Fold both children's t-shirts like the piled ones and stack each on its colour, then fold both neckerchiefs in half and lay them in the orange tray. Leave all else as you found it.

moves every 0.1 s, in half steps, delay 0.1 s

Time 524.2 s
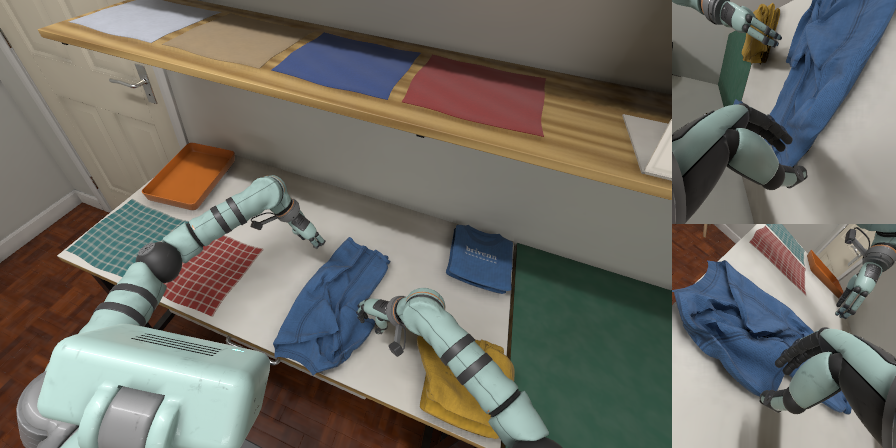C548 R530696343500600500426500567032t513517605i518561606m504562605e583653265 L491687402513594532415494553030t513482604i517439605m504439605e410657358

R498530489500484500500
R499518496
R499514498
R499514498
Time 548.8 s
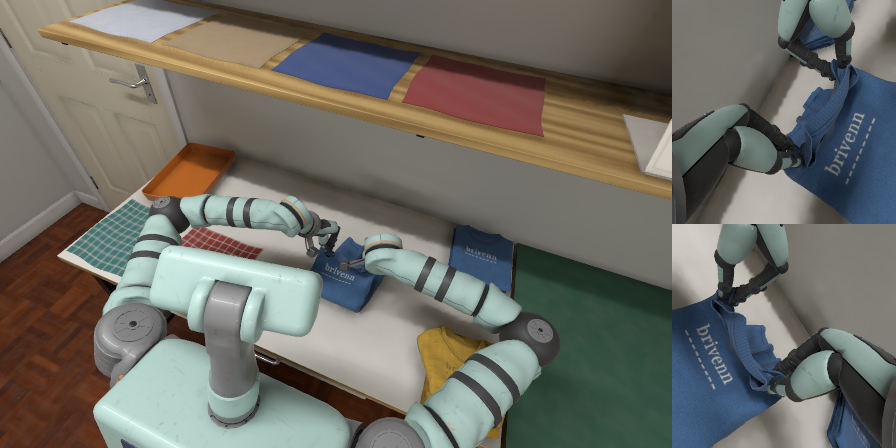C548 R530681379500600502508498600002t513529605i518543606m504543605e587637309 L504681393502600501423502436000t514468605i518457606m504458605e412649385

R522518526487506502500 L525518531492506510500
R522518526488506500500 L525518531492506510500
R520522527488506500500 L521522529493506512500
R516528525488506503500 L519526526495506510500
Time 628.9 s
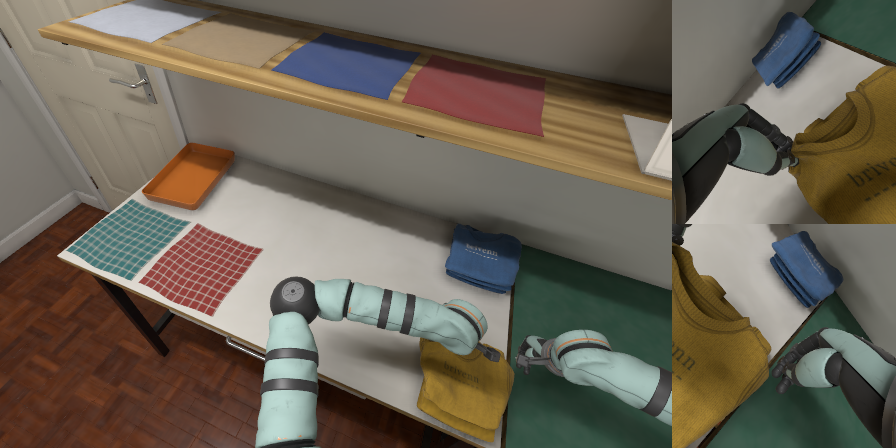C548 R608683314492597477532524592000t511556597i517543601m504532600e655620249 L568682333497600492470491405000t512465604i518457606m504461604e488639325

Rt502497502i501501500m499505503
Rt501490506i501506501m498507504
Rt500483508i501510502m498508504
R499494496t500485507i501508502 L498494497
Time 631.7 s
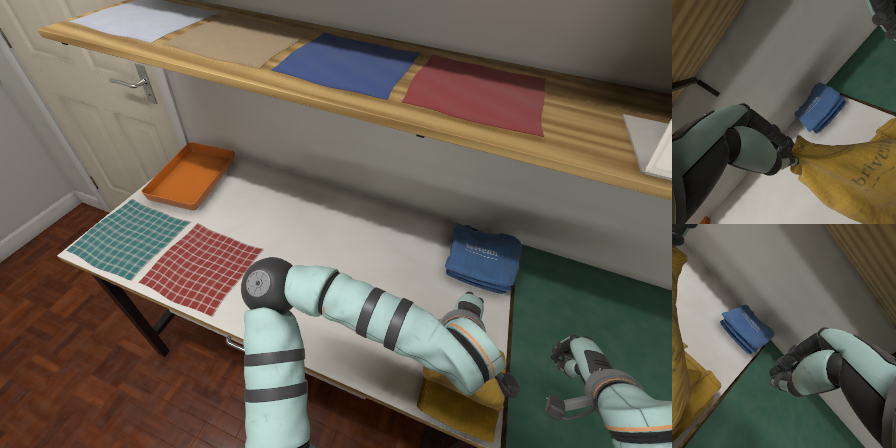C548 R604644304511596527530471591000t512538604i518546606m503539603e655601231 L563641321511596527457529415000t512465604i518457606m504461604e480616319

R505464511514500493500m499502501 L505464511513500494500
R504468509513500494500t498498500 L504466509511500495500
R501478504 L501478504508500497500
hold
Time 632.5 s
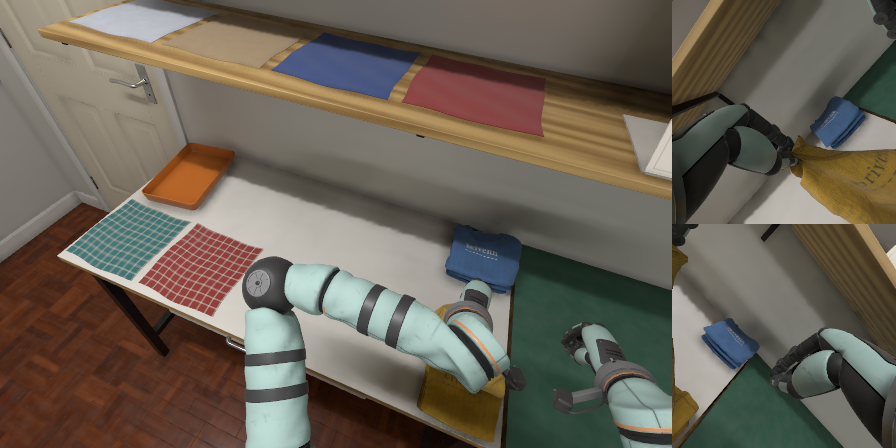C548 R605637307514593534529463588000t512538603i518545606m503539603e655601231 L564635324514593535458537417000t512465604i518457606m504461604e480615318

R501502494502494499500t498496500i500500499m499504501
R505510490503480501500t498484502i500509501m498514503
R512514485504470502500t498471502i501519501m499526502
R514516481503468501500t500471501i500524500m500527500
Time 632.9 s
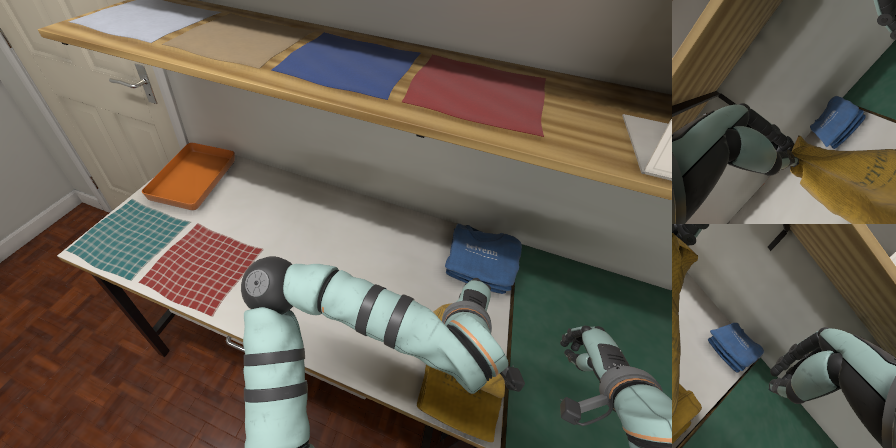C548 R605639306510592537520462590008t510529604i518550606m501548605e658603228 L564635324515593535458537417000t512465604i518457606m504461604e480615318

R512518482503468501500m501519499 L501496497
R511518483502468503500t501491499m502510499
R509518485501466502500
R509518485503466501500t501500500m501501500
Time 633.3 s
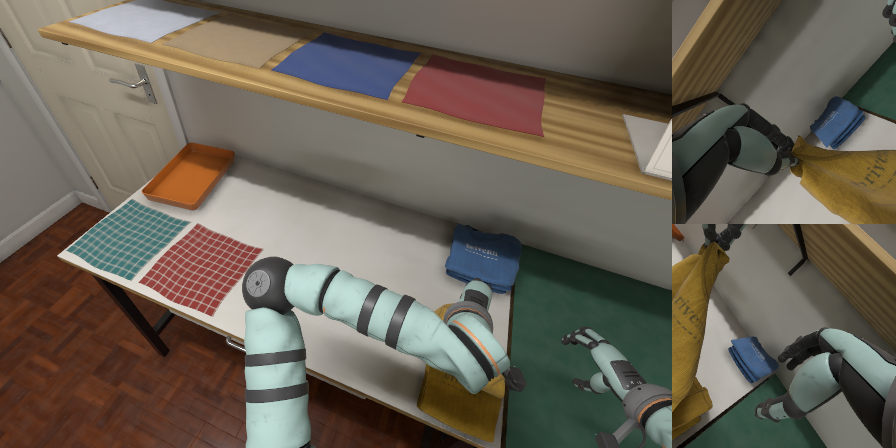C548 R608644303500592540498460592054t511505605i518571605m502572605e666613218 L564635324514593535458537417000t512465604i518457606m504461604e480615318

R511516483504468502500i500501500
R511518483501468502500t501501500
R508514487501474502500
R504504495501486502500
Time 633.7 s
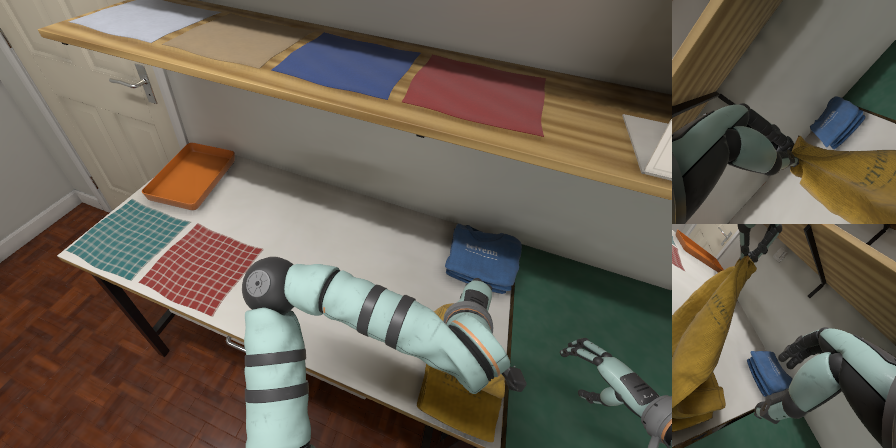C548 R610648300489591540476458588054t512506605i518572605m503572605e670619207 L565635324514593535458537417000t512465604i518457606m504461604e480615318

Rt501501500
R496496498500500500500
R496496498
hold
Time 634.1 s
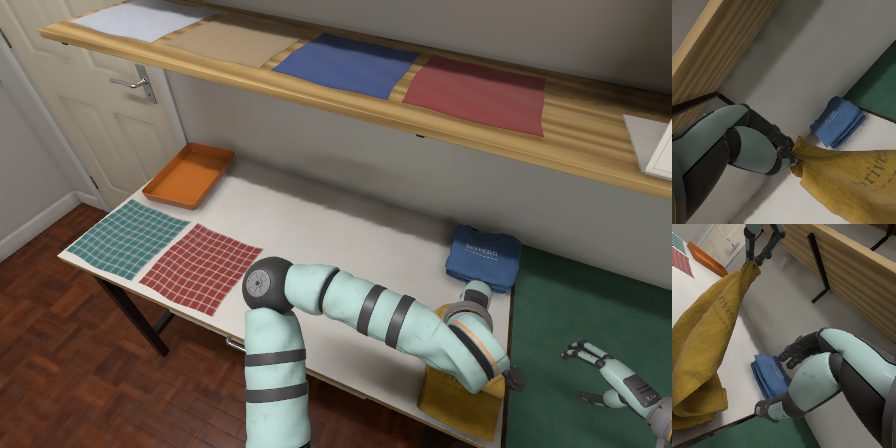C548 R611649299487591540473458586053t513506605i518572605m503572605e670620204 L564635324514593535458537417000t512465604i518457606m504461604e480615318

hold
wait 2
R506508517496494498500t500503500i500496500m501497501 L495502492498502501500
R517520537490488495500t500504500i500495500m501495501 L493508486495504503500
R520524542487488494500t500504500i500495500m500495500 L493512486493504504500
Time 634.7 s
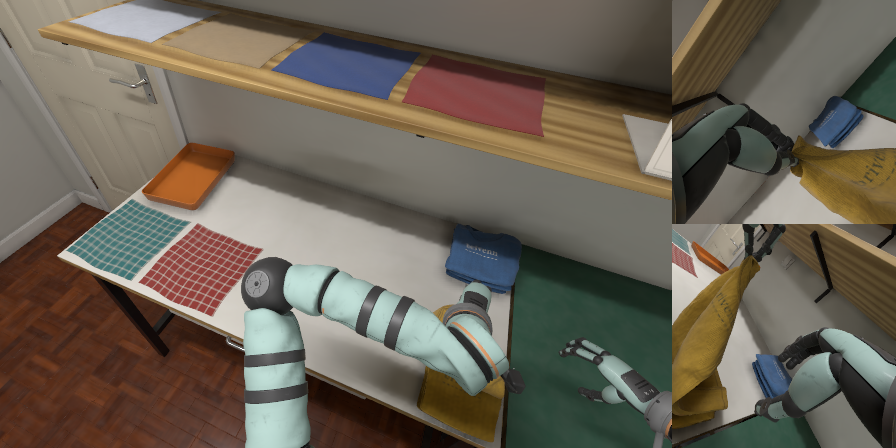C548 R612650302487592537470460587050t513508605i518570605m503571605e670620206 L564636323514593534457536417000t512465604i518457606m504461604e480615318

R520524542488488493500t500504500i500495500m500495500 L493510486493504504500
R520522542488486493500t500504500i500496500m500495500e496502545 L492508484493504504500
R519522540488486493500t500504500 L492510484493504504500
R519522540488488493500i500498500m500499500 L492510484495504503500
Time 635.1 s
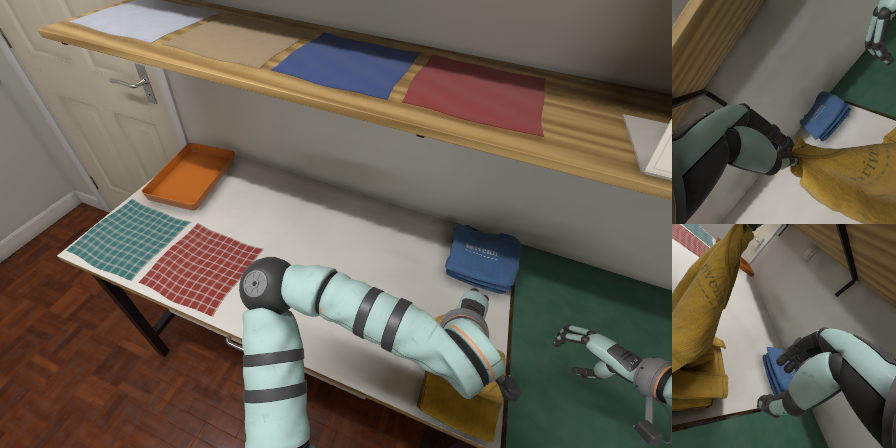C548 R617657312488596527459471586039t513512605i518564605m504564605e670621215 L563639320512595528453530417000t512465604i518457606m504461604e479615318

R520524542488488493500t501515497i499490498m500495498 L494510483493504504500
R520524542488488493500t500503500i500498500m500499500 L495510484493504504500
R516524540488488493500t500498500i500502500m500501500 L493510486493504504500
R495528537488492493500i500505501 L492512484492506503500
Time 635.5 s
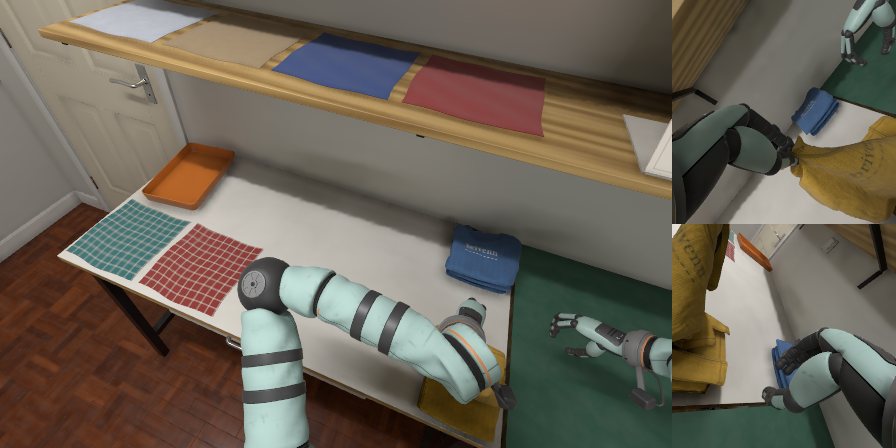C548 R622663321490598516449481584028t513520604i518559605m504561605e668624226 L562642316509597523450525417000t512465604i518457606m504461604e479615318

R471534533487498492500 L492514481492506503500
R461538532488500489500 L491516479493506504500
R461536532488500489500 L492516481492506505500
R463536531487502492500e462500563 L492516481491506504500
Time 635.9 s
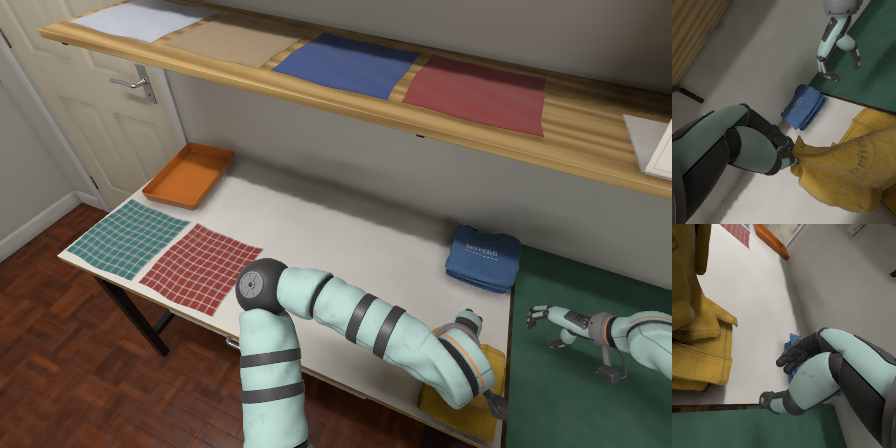C548 R617671329496600505446493584035t513515604i517563605m504563605e664626239 L560646312507598518445519418000t511465604i518457606m504461604e478616318

R463538531487502492500 L492516481491506504500
R461538532487500492500 L492516481493506504500
R465536530487500492500 L494514483493504504500
R479520516 L495508489
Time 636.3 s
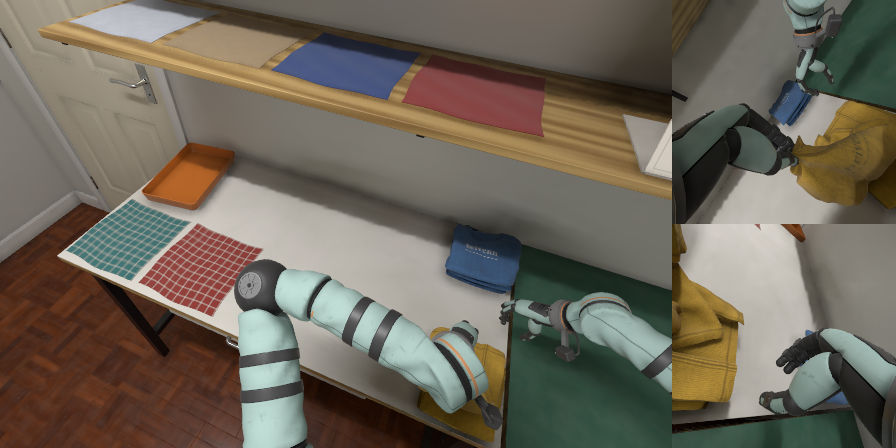C548 R609681336503600494446506584035t513515604i517563605m504563605e655626253 L559650309505599511441512420000t511465604i518457606m504461604e477618319

R492502503499500498500 L498500494498502501500
hold
hold
hold
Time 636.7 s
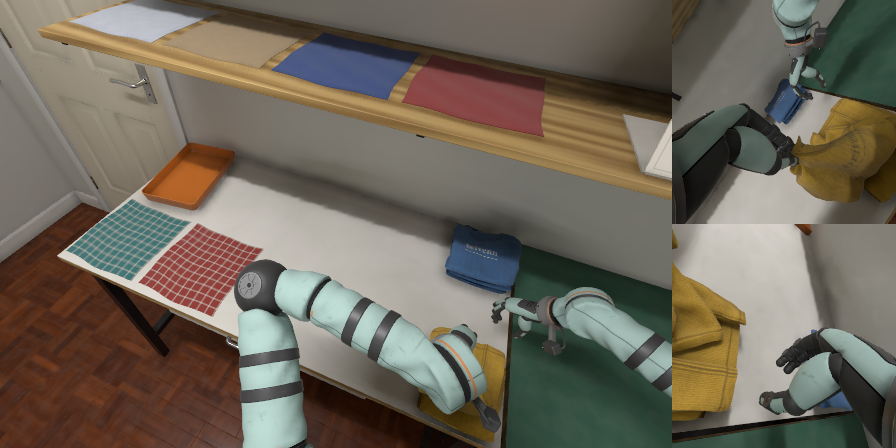C548 R607682337504600492447509584035t513515604i517563605m504563605e651627257 L558651308504599510440510420000t511465604i518457606m504461604e477618319

hold
L500498500
hold
hold
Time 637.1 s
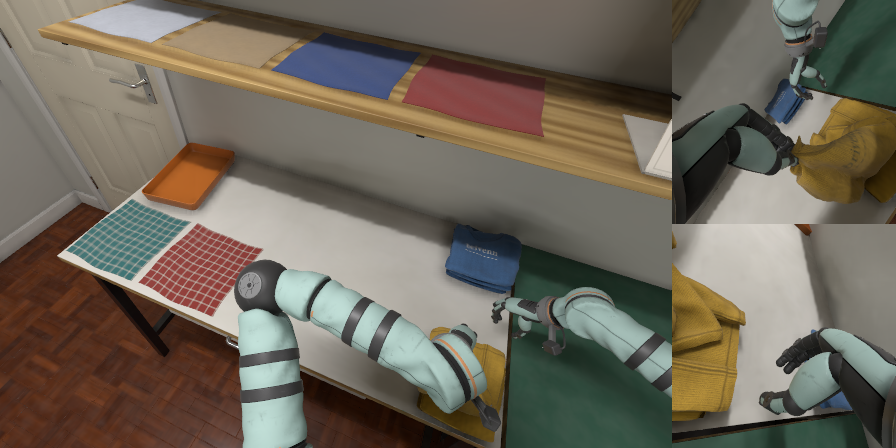C548 R607682338504600492447509584035t513515604i517563605m504563605e651627257 L558651308504599510440510420000t511465604i518457606m504461604e477618319

hold
L499498498
Rt500502500i500498500m500499500
R492502495503510501500t500505500i500495500m500495500
R484508494504522499500
R483510492504528499500t500502500i500498500m500499500
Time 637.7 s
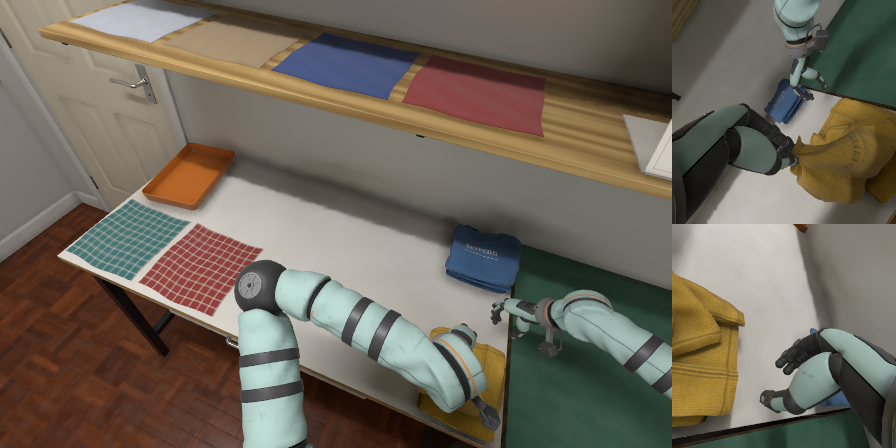C548 R606684337504600494454507588028t513519604i517559605m504560605e651626256 L559651308504599510440510420000t511465604i518457606m504461604e477618319

R480510491504530502500t501513497i500491498m500497499
R480510491504530502500t499500500i500499500m500500501
R480510491506530501500t500510498i500493498m500495499
R480510491506530501500t499495502i500504501m500500501e479480511
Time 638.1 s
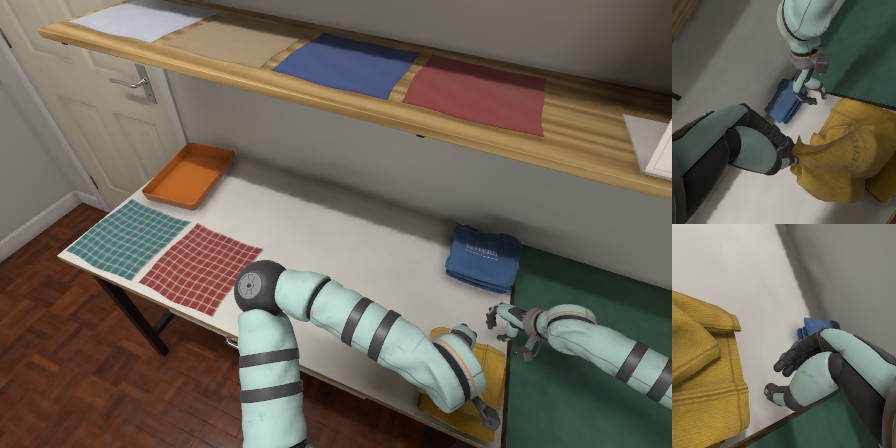C548 R602686336502600496472504596020t513524603i517555605m504559605e650622257 L558651308504599510440510420000t511465604i518457606m504461604e477618319

R478510493504530502500t500496501e475480514
R478510493504530502500
R480510491504530499500
R485512491503520501500 L501496497
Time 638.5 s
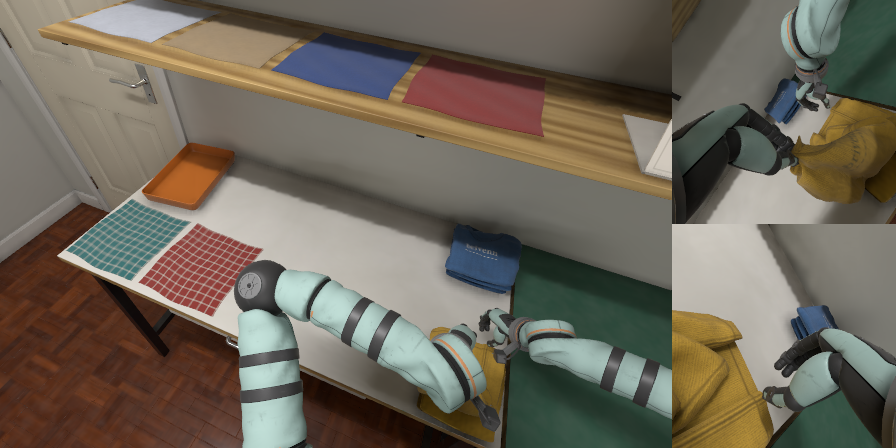C548 R597689335500600499495501600024t513521604i517558605m504558606e645618259 L558651308504599510440510420000t511465604i518457606m504461604e477618319

R488514489
R492514488
R493516490
R493516490
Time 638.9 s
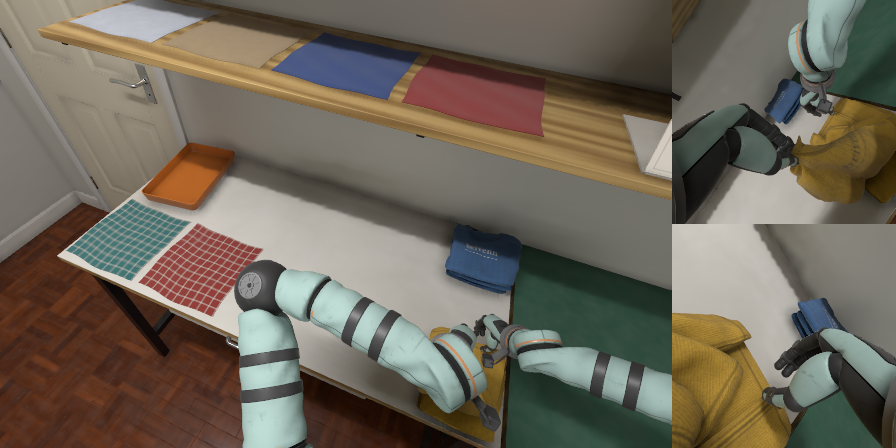C548 R595693333499600500501500600025t513521604i517558606m504558606e643618260 L559651308504599510440510420000t511465604i518457606m504461604e477618319

R492514488
R495512492
R498510497
R499510498
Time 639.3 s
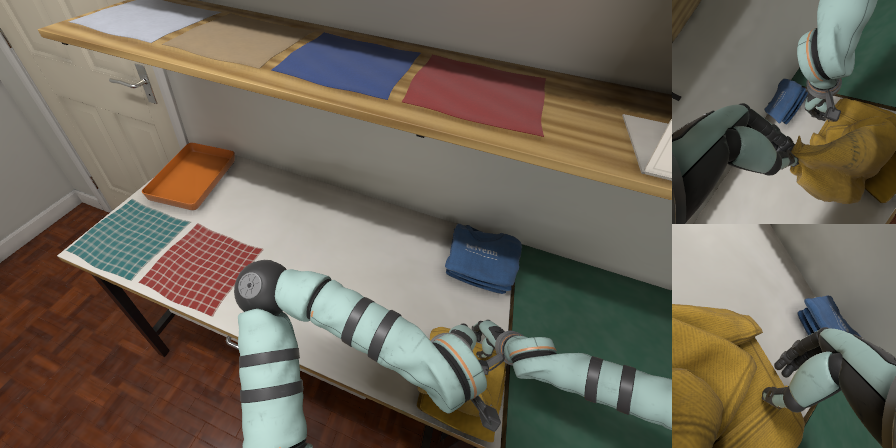C548 R594697332499600500501500600025t513521604i517558606m504558606e643620261 L558651308504599510440510420000t511465604i518457606m504461604e477618319

R501510497
R501508497
R501508497
R501510497
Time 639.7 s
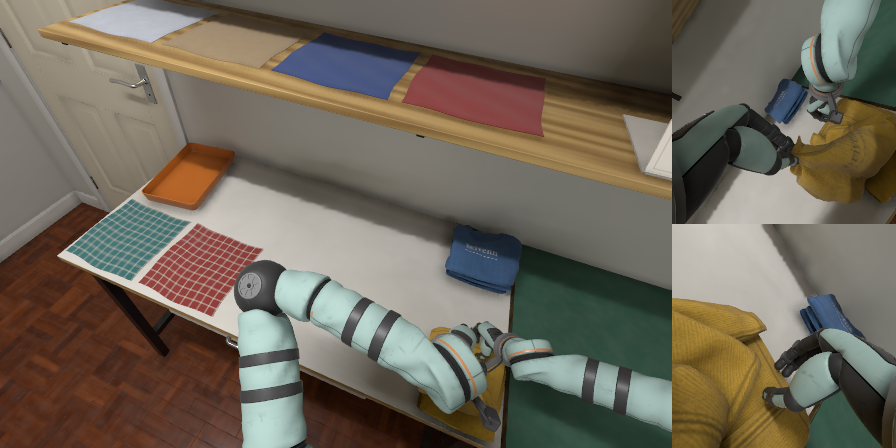C548 R594698332499600500501500600024t513522604i517558606m504558606e643622262 L558651308504599510440510420000t511465604i518457606m504461604e477618319

hold
Rt500498501
Rt501497501
hold
Rt501503501i500494500m500494500
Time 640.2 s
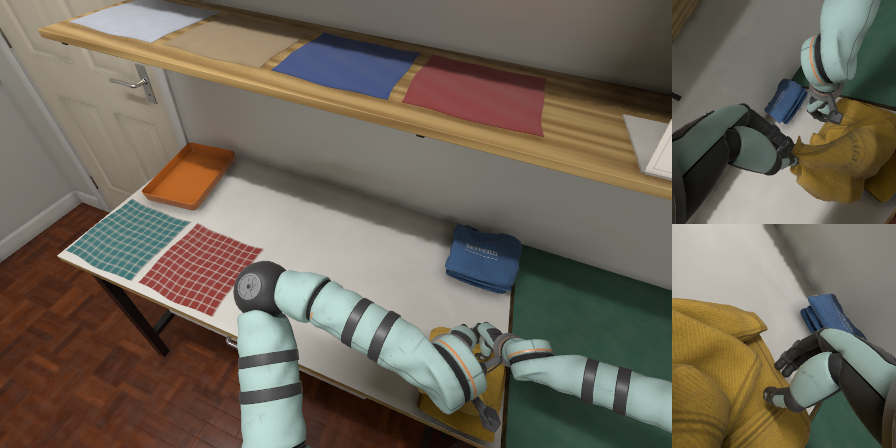C548 R594699332499600500501500600024t512522604i517558606m504558606e643622262 L558651308504599510440510420000t511465604i518457606m504461604e477619319

hold
Rt501504500i500494499m500494499
Rt501500500i500493500m500494499
Rm500494500
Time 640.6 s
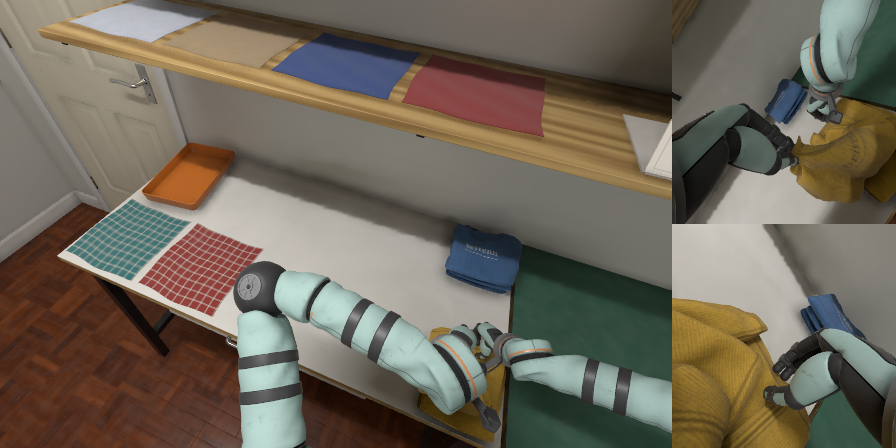C548 R594698331499600500501500600016t512523604i517552606m504551605e643622262 L558651308504599510440510420000t511465604i518457606m504461604e477619319

Ri500494500m500495500
Ri500492499m500495500
Rm500494499
Ri500497499m500494500
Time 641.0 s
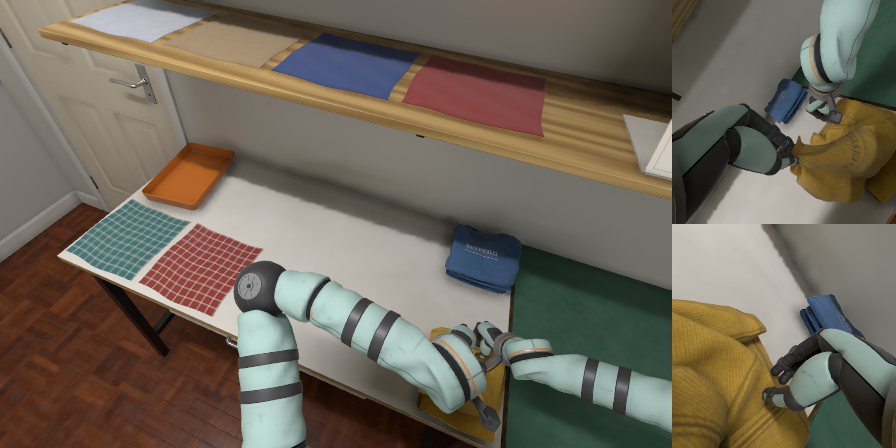C548 R594698332499600500501500600014t512521605i518548607m504547606e643622262 L558651308504599510440510420000t511465604i518457606m504461604e477619319

Rm500494500
Rt500503500i500497499m500497499
Rt501517496i499487496m500494497
Rt503532488i498478490m501489494
Rt506541478i497473484m501485491
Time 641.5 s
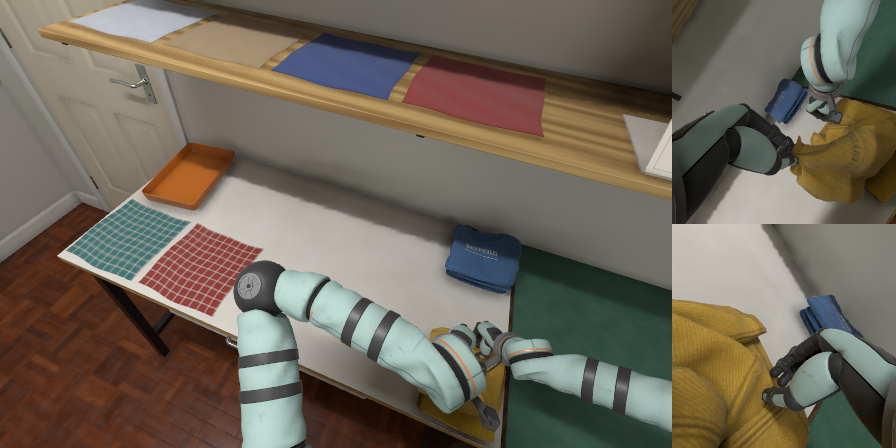C548 R594698332500600500501500600010t512522605i518544605m503544606e643622262 L558651308504599510440510420000t511465604i518457606m504461604e477619319

Rt506535480
Ri497478486
R501508497i497477486m500489494
Rt506534480i497477485m500488493
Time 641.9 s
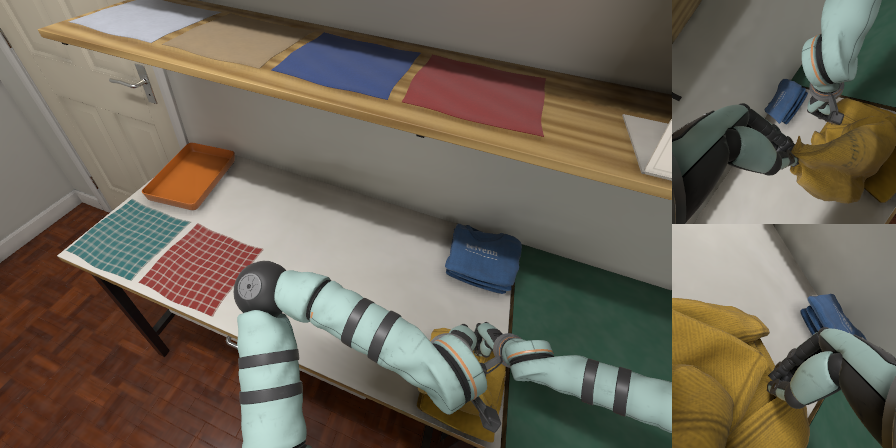C548 R594699331499600500501500600000t512530603i517538604m504539603e643622262 L558651308504599510440510420000t511465604i518457606m504461604e477619319

R502508496t506535480i497477485
Rm501487493
R501508494i496477484
Rt506535479i496476484m501486493
Rt506535479
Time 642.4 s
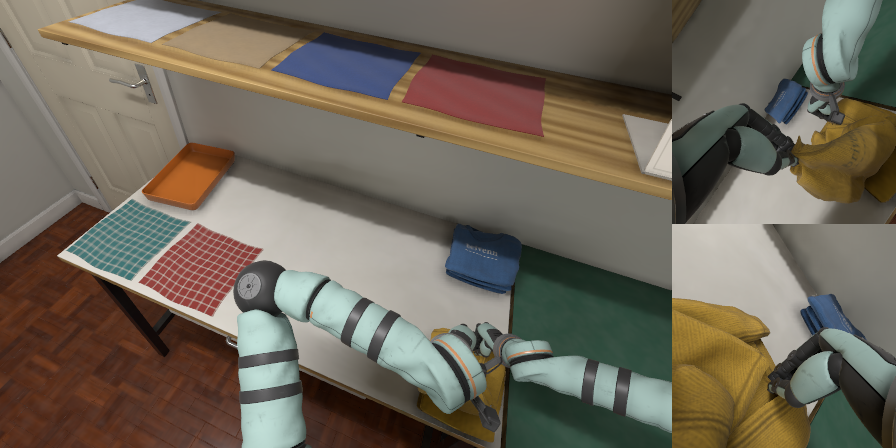C548 R594699331499600500501500600000t512531603i518537604m503538604e643622262 L558651308504599510440510420000t511465604i518457606m504461604e477619319

Rt506536479
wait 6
R502502496t506537478
R503496498
R503490501
R503484501m502487492
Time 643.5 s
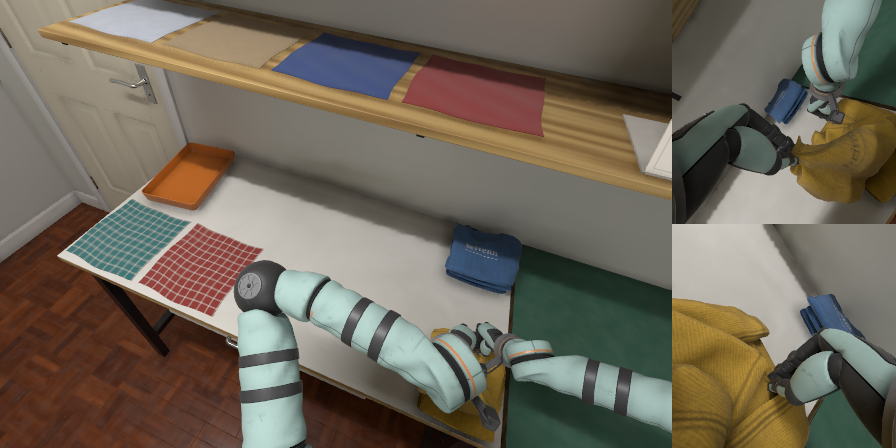C548 R594698331500600500501500600000t513532603i518537604m504537605e643622262 L558651308504599510440510420000t511465604i518457606m504461604e477619319

R503480501
R502482503
R502484506
R502484506
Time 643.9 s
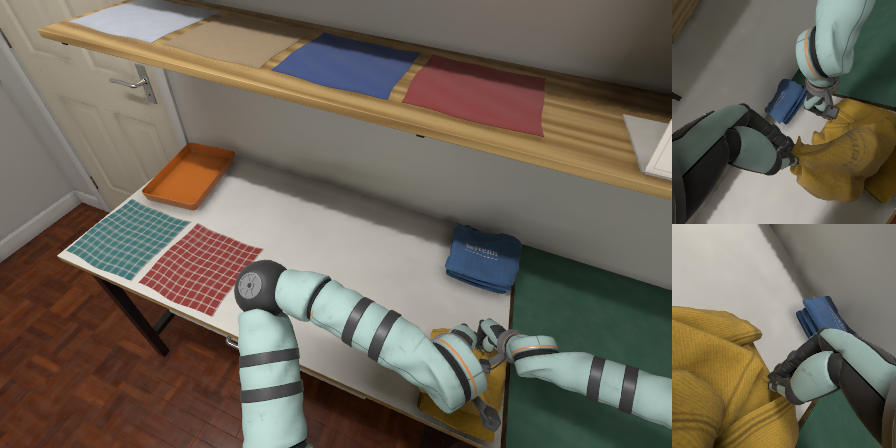C548 R594695332499600500501500600000t513532603i518537604m503536605e643620261 L558651308504599510440510420000t511465604i518457606m504461604e477618319

R503484505
R503486505
R501490502
hold
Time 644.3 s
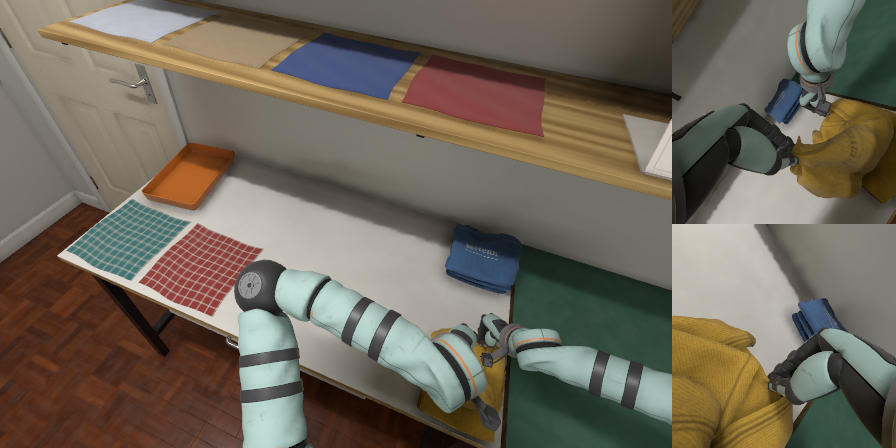C548 R595692334500600500501500600000t513532603i518537604m503536605e643619261 L558651308504599510440510420000t511465604i518457606m504461604e477618319

hold
hold
hold
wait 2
R507496514504502499500 L501504497
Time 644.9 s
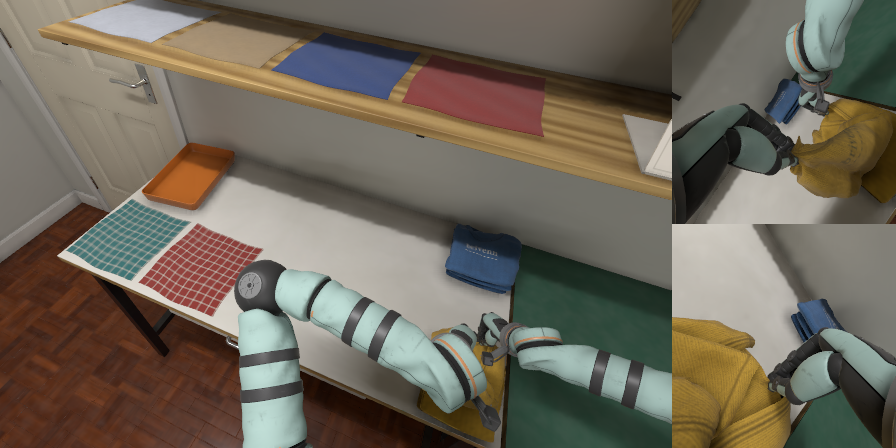C548 R595692334499600500501500600000t513532603i518538604m503536605e643619261 L558651308504599510440510420000t511465604i518457606m504461604e477618319

R512496530509502499500 L501510497
R514496532509502499500 L501512497
R514496532509502499500e492510510 L502510496
R515496533510502501500 L502510496
